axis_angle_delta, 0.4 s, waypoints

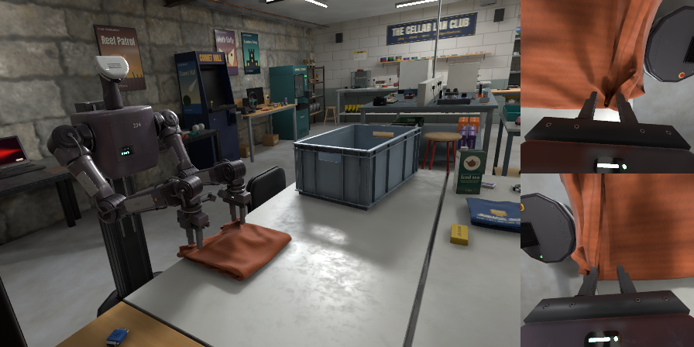R 547 -84 57, -8 0 -100, 100 -3 -8, 35. L 563 130 57, -5 0 -100, -100 3 5, 36. Base. Camera 1327 -702 589, -58 76 -30, 81 59 -8

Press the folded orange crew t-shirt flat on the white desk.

right position: 0.7 0.0 -0.6; rotation: 0.43 0.90 0.00 0.8; gripper: 2.3
left position: 1.0 0.1 -0.6; rotation: -0.18 0.98 -0.01 0.1; gripper: 2.5
base: 0.0 0.0 0.0
